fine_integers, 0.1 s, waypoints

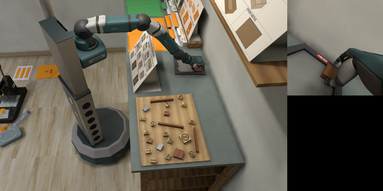R 717 -383 36, 32 -8 -94, 74 -61 30, 36, tips 15 11 125, 15 81 125, 6 44 74. Base. Camera -343 -1084 1172, 39 50 -77, 79 -61 0
71656,-38286,3612,26080,12656,3725,3642,1513,1077,12454,1514,8084,12543,634,4353,7377,0,0,0

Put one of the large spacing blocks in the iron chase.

71339,-38042,3812,26093,12702,3726,3505,1529,1270,12455,1515,8101,12550,635,4401,7301,36,0,-11
